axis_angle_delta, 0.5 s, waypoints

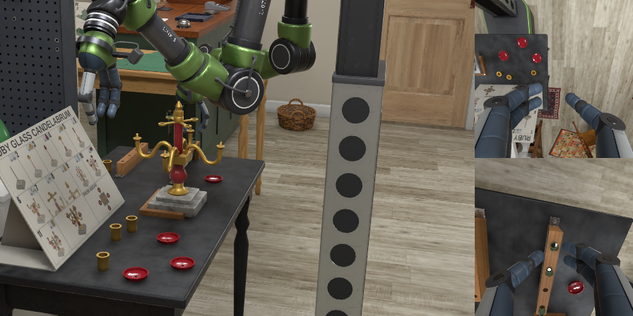R 409 -393 852, -9 -2 -100, -96 -25 9, 27, tips 0 -23 146, 12 21 147, -12 22 146. L 343 523 1141, 1 -3 -100, 9 100 -3, 34, tips 0 26 146, 12 -25 146, -12 -25 147. Base. Camera -165 1730 1491, 19 -93 -32, -98 -21 3

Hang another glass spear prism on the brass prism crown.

right position: 0.0 0.1 -3.5; rotation: -0.90 -0.43 -0.11 0.3; gripper: 2.7; thumb: 0.0 0.0 0.0; index: 0.0 0.0 0.0; middle: 0.0 0.0 0.0
left position: 0.0 0.0 0.0; gripper: 3.4; thumb: 0.0 0.0 0.0; index: 0.0 0.0 0.0; middle: 0.0 -0.1 0.0
base: 0.0 0.0 0.0
